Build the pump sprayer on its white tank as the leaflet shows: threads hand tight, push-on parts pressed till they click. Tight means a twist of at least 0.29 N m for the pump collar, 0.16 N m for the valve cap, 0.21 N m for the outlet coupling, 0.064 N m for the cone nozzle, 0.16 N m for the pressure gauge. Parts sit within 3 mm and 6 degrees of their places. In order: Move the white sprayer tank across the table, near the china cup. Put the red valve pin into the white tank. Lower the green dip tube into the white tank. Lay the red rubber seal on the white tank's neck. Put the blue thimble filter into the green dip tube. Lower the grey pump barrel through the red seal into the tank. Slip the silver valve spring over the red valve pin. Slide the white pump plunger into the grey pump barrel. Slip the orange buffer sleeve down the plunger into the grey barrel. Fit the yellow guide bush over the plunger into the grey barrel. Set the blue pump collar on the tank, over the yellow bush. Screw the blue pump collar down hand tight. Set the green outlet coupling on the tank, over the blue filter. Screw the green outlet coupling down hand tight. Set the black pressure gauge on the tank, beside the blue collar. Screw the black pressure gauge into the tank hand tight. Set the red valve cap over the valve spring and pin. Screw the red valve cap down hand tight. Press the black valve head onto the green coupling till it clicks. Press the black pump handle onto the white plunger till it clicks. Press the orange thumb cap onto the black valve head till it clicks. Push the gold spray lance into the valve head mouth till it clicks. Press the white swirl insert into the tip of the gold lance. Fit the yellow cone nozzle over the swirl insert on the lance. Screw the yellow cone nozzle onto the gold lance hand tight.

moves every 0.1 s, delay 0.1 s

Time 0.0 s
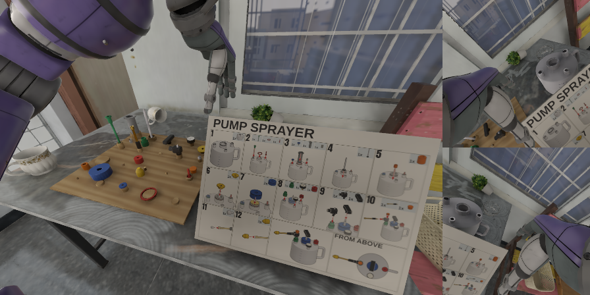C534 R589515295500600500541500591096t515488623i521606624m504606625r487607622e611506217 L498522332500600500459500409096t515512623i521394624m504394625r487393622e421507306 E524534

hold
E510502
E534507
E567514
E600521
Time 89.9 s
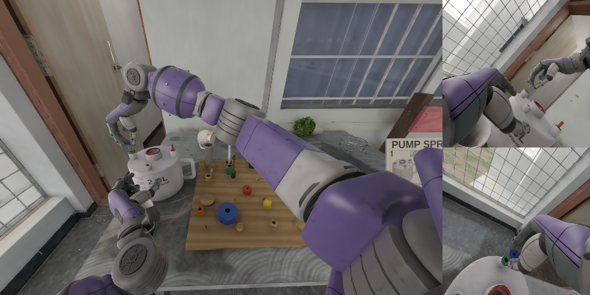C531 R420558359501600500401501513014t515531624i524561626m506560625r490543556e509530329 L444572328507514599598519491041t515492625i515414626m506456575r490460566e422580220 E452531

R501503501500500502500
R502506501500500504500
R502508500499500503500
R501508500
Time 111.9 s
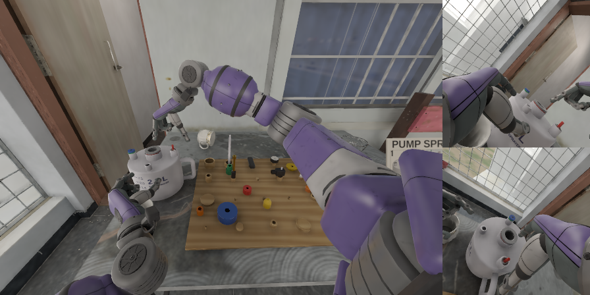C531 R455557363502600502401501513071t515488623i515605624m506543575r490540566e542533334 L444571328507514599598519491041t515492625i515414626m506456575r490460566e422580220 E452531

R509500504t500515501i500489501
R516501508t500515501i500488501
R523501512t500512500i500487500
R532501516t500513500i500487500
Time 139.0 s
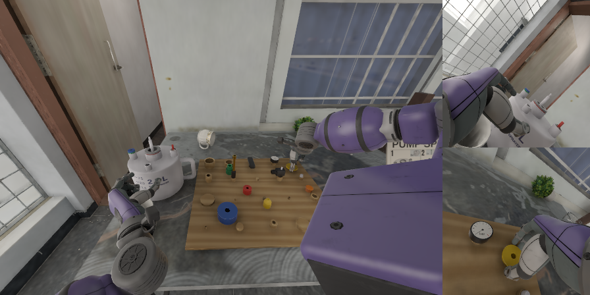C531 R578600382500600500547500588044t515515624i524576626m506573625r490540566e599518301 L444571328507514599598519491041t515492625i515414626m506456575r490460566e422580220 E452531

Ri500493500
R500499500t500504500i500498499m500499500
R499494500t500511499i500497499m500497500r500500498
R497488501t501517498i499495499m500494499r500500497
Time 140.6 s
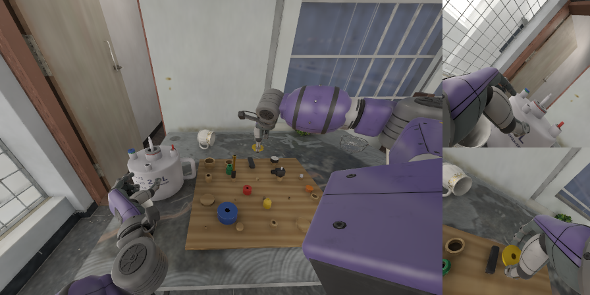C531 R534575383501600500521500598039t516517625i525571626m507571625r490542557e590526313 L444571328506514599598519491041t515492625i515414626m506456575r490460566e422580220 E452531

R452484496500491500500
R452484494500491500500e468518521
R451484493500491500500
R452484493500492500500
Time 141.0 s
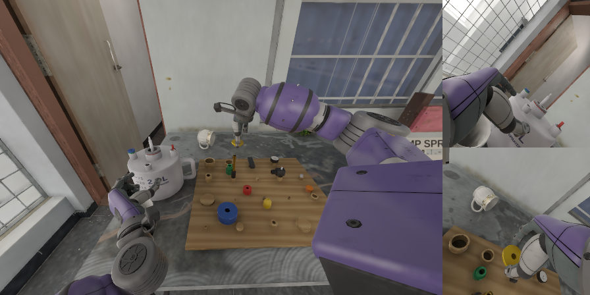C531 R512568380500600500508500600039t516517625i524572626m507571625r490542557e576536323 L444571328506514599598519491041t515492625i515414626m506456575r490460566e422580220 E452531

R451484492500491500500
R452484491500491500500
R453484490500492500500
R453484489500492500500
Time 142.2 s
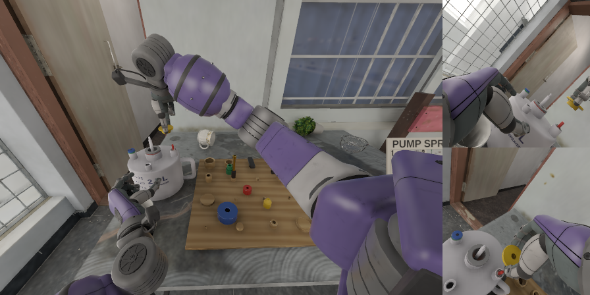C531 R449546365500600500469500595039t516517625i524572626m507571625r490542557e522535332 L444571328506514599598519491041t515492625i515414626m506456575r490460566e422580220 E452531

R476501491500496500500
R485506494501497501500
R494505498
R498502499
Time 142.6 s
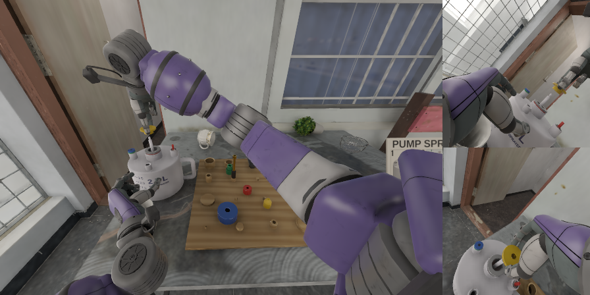C531 R438546361500600500462500593039t516517625i524572626m507571625r490542557e513534330 L444571328507514599598519491041t515492625i515414626m506456575r490460566e422580220 E452531

hold
R500500500
hold
R500502501500500498500
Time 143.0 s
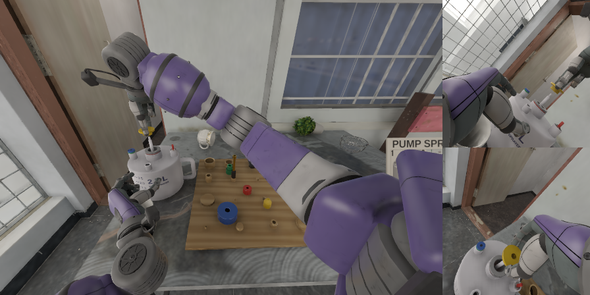C531 R438546361500600500462500593039t516517625i524572626m507571625r490542557e513535330 L444571328507514599598519491041t515492625i515414626m506456575r490460566e422580220 E452531

R499504502500500496500
R499505502500500497500
R499506501500500498500
R500507501
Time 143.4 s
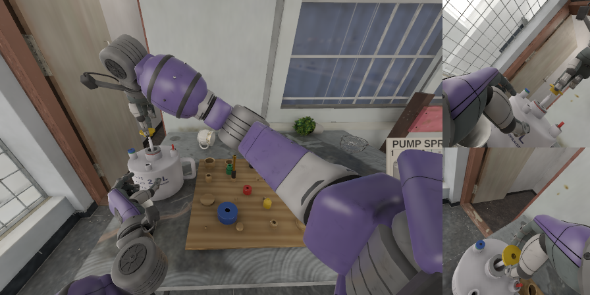C531 R438548361504600500462501593039t516517625i524572626m507571625r490542557e512534330 L444571328507514599598519491041t515492625i515414626m506456575r490460566e422580220 E452531

R500509500
R501516500e506506502
R501523500
R500522500
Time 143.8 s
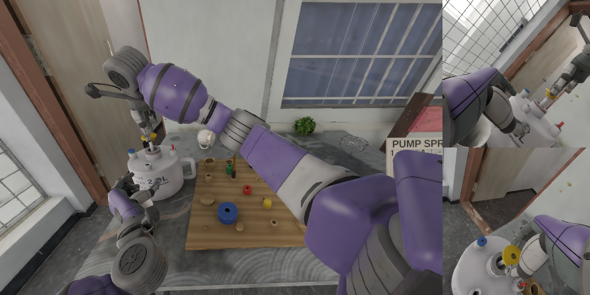C531 R438554361505600500462501593039t516517625i524572626m507571625r490542557e513536330 L444571328507514599598519491041t515492625i515414626m506456575r490460566e422580220 E452531

R500517500
R500512500
R500508500
R500507500
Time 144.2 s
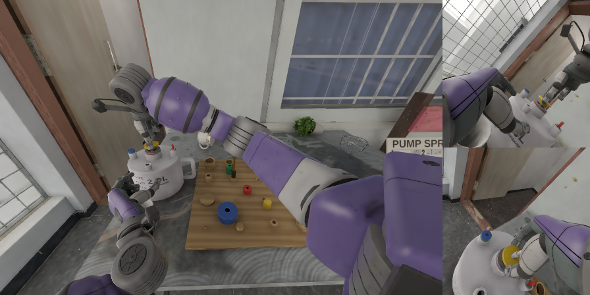C531 R438561361505600500462501593039t516517625i524572626m507571625r490542557e515541330 L444571328507514599598519491041t515492625i515414626m506456575r490460566e422580220 E452531

R500506500
R500504500
hold
hold
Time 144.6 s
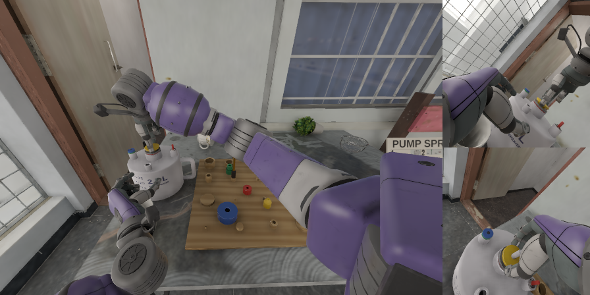C531 R438563361505600500462501593039t516517625i524572626m507571625r490542557e515542330 L444571328507514599598519491041t515492625i515414626m506456575r490460566e422580220 E452531

hold
Rt501508499i499496499m500497499
Rt500501500i500499500m500499500
Rt500499500i500501500m500501500
Rt500499500i500502500m500502500
Rt500499500i500502500m500503500
Rt500498500i500503500m500503500
Rt500493500i500509500m500509500r500499503
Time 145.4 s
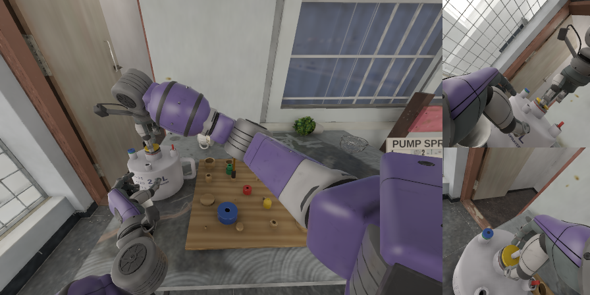C531 R438563361505600500462501593044t516515625i524574626m507573625r490542557e515542330 L444571328507514599598519491041t515492625i515414626m506456575r490460566e422580220 E452531

Rt500495500i500509500m500509500r500499505
Rr500499505
Rr500499506
R501497499t500497500i500504500m500505500 L500500503
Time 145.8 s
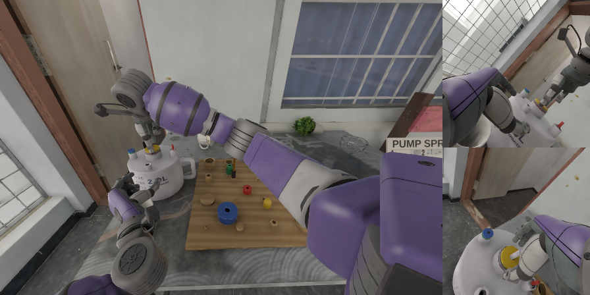C531 R438563361505600500462501593058t515509625i524583626m507582625r490541561e515542330 L444571328507514599598519491041t515492625i515414626m506456575r490460566e422580220 E452531

R503491498500498500500t500491500i500509500m500510500 L500501508
R507485497500496500500t499486500i500514500m500514500r500500501 L501502513
R511480494500493500500t499488500i500512500m500512500r500500501 L501502516
R517476491500490500500 L501501517e512504509
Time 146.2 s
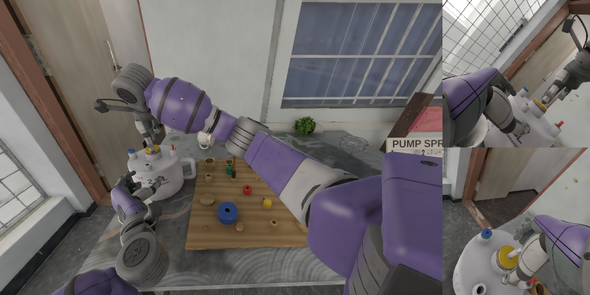C531 R439559360505600501459501591077t515501625i524593626m507593625r490540565e516541331 L444572331507514599598519491041t515492625i515414626m506456575r490460566e423580222 E452531

R522472488499487500500 L501501517e514505508
R524477487499486500500 L501503515
R522488487499487500500 L501502513
R523501487499486500500 L501503509500501500500
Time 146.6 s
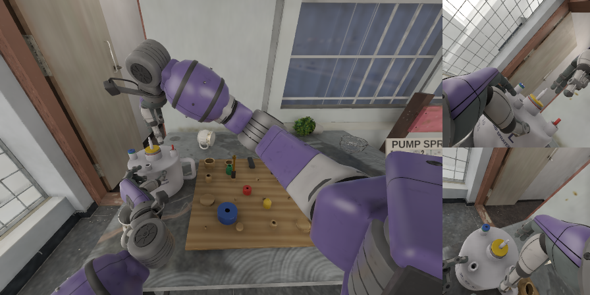C531 R448549356504600501443501582090t514494625i524600626m507599625r490540566e525538333 L444573339507513599598519491041t515492625i515414626m506456575r490460566e428581226 E452531

R526511485499484500500 L500504505
R528519484499483500500 L500506502
R528523484499483500500e547509496 L501506501
R529526484499482500500e550505493 L500505500
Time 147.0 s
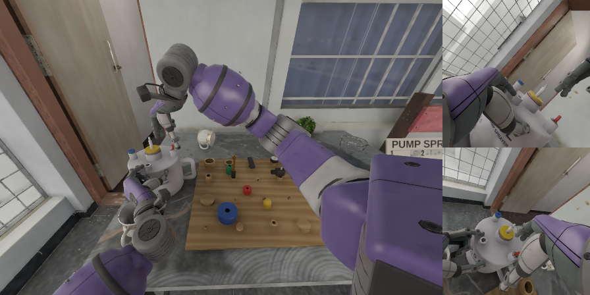C531 R460554348503600502424501565090t514494625i524600626m507599625r490540566e546543333 L445575341508513599598519490041t515492625i515414626m506456575r490460566e430581227 E452531

R530526484498482500500
R530526484498482501500
R529527483499482501500
R529526483499483500500 Li499501500
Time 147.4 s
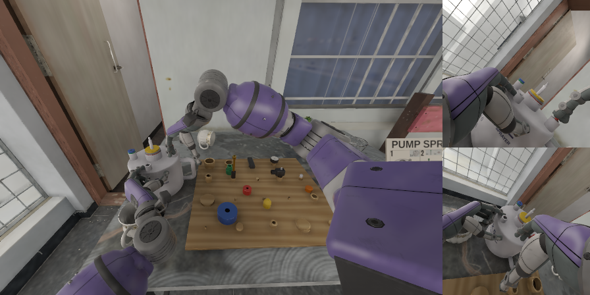C531 R472564342502600502411501545090t514494625i524600626m507599625r490540566e562543329 L445576341508513599598519490042t515492625i516414626m506456575r490460566e430582227 E452531

R529525484498483500500 Li498501500
R529526484498482500500
R529527484499482500500 Li498501499
R529527483499482501500
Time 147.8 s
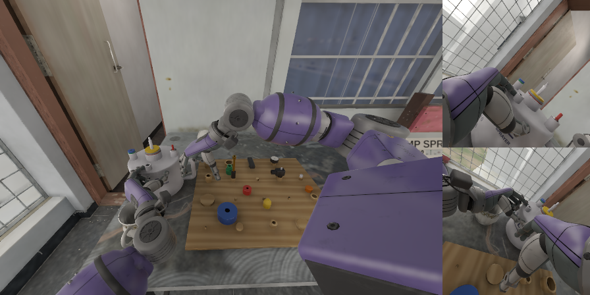C531 R486576333502600501401502515090t514494625i524600626m507599625r490540566e584531318 L444576341508513599598520490042t515492625i516414626m506456575r490460566e430582227 E452531

R529525484499483501500
R528524486499484500500e515482484
R525522487499485500500 L500501500i498501500
R520518489499488500500
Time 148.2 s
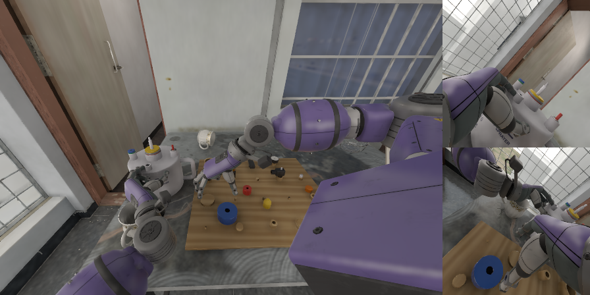C531 R499587326500600501400500490090t514494625i524600626m507599625r490540566e592522310 L445575341508513599598520490042t515492625i515414625m506456575r490460566e430582227 E452531

R514512492499491500500
R508507495499495500500
R503503499500498500500
R500501500 Li499502500
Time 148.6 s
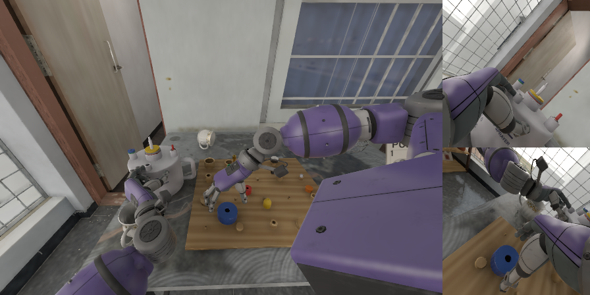C531 R504592323500600500402500479090t514494625i524600626m507599625r490540566e593520309 L445575341508513599598520490042t515492625i515414625m506456575r490460566e430582227 E452531

hold
hold
R498506500t501503500i500496500m500495500
R497511500
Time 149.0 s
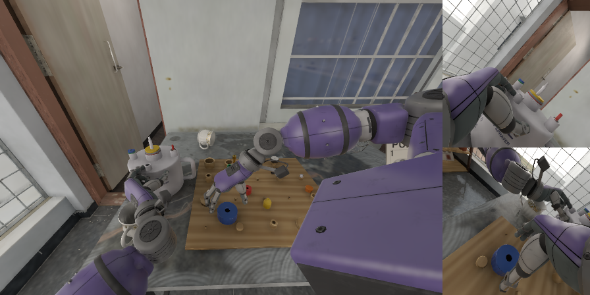C531 R504592323500600500402500479090t514494625i524599626m507599625r490540566e593520309 L445575341507513599598520490042t515492625i515414625m506456575r490460566e430582227 E452531

R498513500m500495500
R500513500t500503500i500497500m500495500
R500512500i500497500m500495500
R500509500t500503500i500497500m500495500
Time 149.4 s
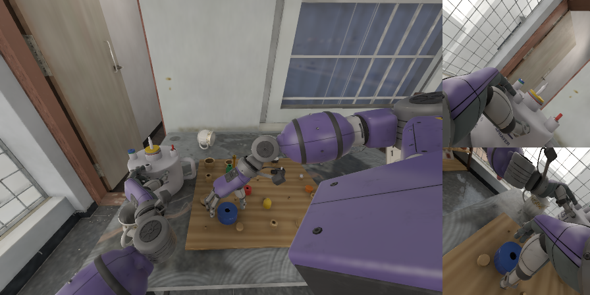C531 R503598323500600500402500479078t515499625i524594626m507591625r490540566e591523311 L445575341507513599598520490041t515492625i515415625m506456575r490460566e430582227 E452531

R500505500i500497500m500495500
Rt500502500i500497500m500495500
R500500501t500502500i500497500m500495500
Ri500497500m500495500
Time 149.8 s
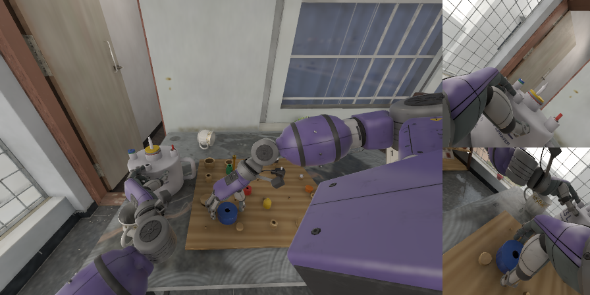C531 R503600323500600500402500479071t515502625i524590626m507585625r490540566e591523311 L445575341507513599598520490041t515492625i515415625m506456575r490460566e430582227 E452531

Rt500502500i500497500m500495500
Ri500497500m500495500 Li498501501
Rt500502500i500497500m500495500
Ri500497500m500495500
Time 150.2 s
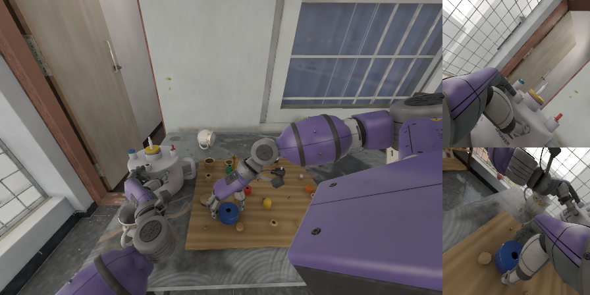C531 R503599323500600500402500479065t515503625i524587626m507580625r490540566e591523311 L445575341507513599598520490042t515492625i515414626m506456575r490460566e430582227 E452531

Rt500502500i500496500m500495500
Rt500497500m500500499 Li499502499
Ri500496500m500501500
Ri500496500
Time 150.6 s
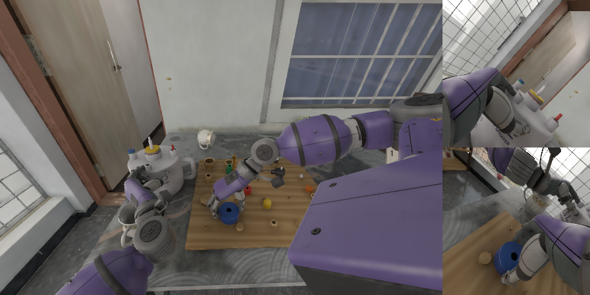C531 R503599323500600500402500479063t515502625i524583626m507578625r490540566e591523311 L445575341507513599598520490041t515492625i515415626m506456575r490460566e430582227 E452531

Rt500498499i500496499
Rt500498500i500495500
Rt500498500i500495500
Ri500495500
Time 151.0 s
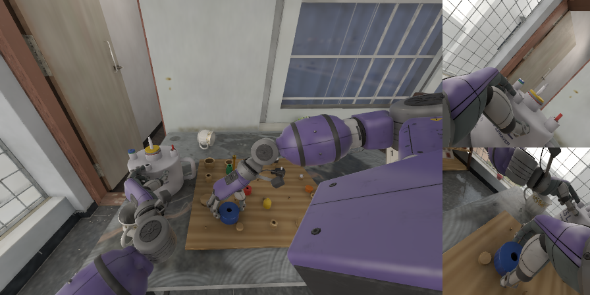C531 R503599323500600500402500479064t515499625i524577625m507579626r490540566e591523311 L445575341507513599598520490041t515492625i515415625m506456575r490460566e430582227 E452531

Rt500499500i500494500
Rt500499500i500495500 Li499501500
Ri500499500m500499500
Rt500509501i499497499m500495499r500500499
